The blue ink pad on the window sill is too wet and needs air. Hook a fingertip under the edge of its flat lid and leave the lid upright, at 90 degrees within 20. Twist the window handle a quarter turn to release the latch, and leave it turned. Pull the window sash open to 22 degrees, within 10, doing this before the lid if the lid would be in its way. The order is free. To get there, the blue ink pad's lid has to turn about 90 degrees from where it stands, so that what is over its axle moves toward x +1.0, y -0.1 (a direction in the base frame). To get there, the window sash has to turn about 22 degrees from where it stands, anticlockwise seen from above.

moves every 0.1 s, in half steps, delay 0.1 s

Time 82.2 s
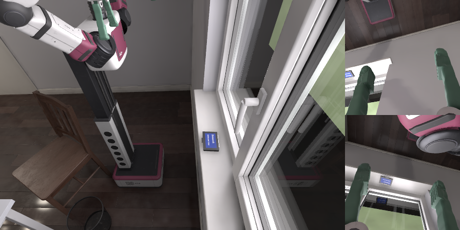C544 R445550405500600500502500600100e400521373 L471555543500600500502500600100e416513565

hold
R500504500 L500504500
R500512500e500512500 L500512500e500512500
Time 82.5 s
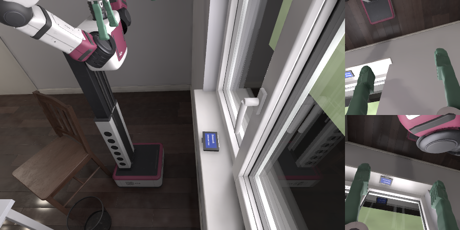C544 R445550405500600500502500600100e400521373 L471556543500600500502500600100e416513565

R500522500e499524502 L500522500e500524500
R500532500e499534502 L500532500e500534500
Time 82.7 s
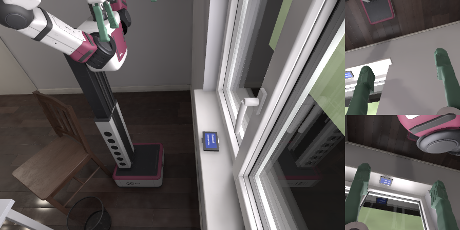C544 R445552405500600500502500600100e401522373 L471558543500600500502500600100e416514565

R500542500e501540498 L500542500e499540502
R500552500e504548491 L500552500e502544505
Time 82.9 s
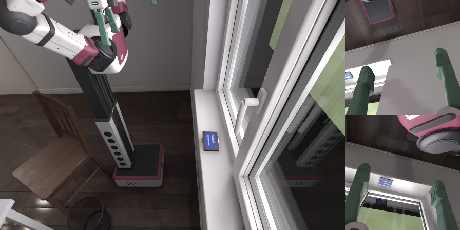C544 R445556405500600500502500600100e400526373 L471562543500600500502500600100e416518565

R500548500e503544495 L500546500e500542504
R500540500e500540500 L500540500e500540500
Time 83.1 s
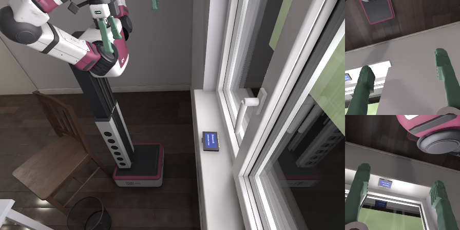C544 R445562405500600500502500600100e401531372 L471568543500600500502500600100e416523566

R500538500e499538502 L500538500e500540500
R500538500e500540500 L500540500e500540500
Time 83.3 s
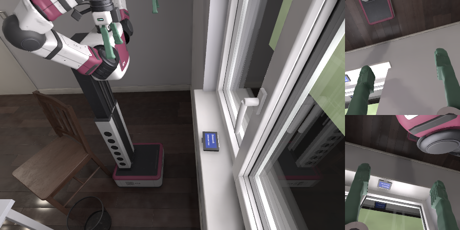C544 R445567405500600500502500600100e401536372 L471572543500600500502500600100e416528566

R500540500e500540500 L500540500e500540500
R500538500e499540502 L500538500e501540498
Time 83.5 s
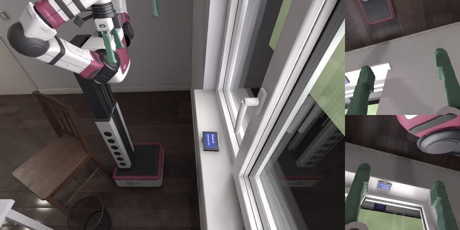C544 R445571405500600500502500600100e401540372 L471577543500600500502500600100e416532566

R500540500e500542500 L500540500e500540500
R500538500e500540500 L500538500e500540500
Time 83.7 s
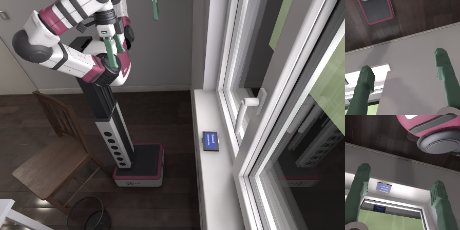C544 R445576405500600500502500600100e401545372 L471581543500600500502500600100e416537566

R500538500e499538502 L500538500e500540500
R500540500e500540500 L500540500e500540500
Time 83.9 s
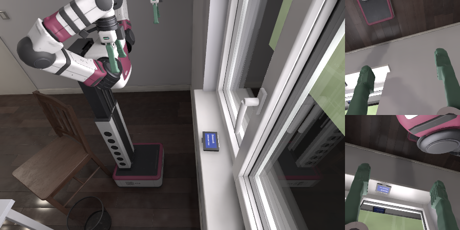C544 R445580405500600500502500600100e401549372 L471585543500600500502500600100e416541566

R500542500e501542498 L500542500e500540500
R500538500e500540500 L500538500e500540500
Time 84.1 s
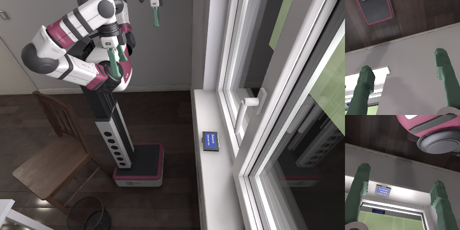C544 R445585405500600500502500600100e401554372 L471590543500600500502500600100e416546566

R500538500e500540500 L500538500e500540500
R500538500e499540502 L500538500e500540500
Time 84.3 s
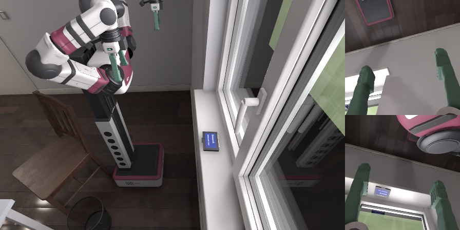C544 R445589405500600500502500600100e401558372 L471594543500600500502500600100e416550566

R500532500e496536507 L500532500e498538495
R498520499e496526509 L498520499e499530493
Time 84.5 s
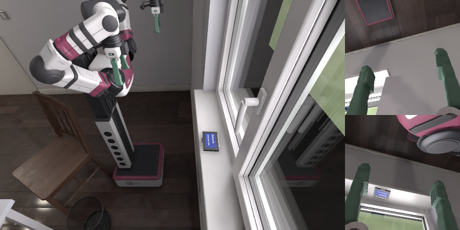C544 R445593405500600500502500600100e401563372 L471599543500600500502500600100e416555566

R498510499e497514505 L498510499e499514497
hold
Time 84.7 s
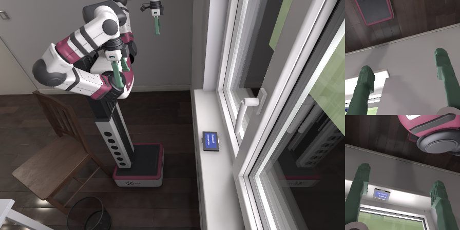C544 R445595404500600500502500600100e400566373 L471600543500600500502500600100e416558565

hold
hold
hold
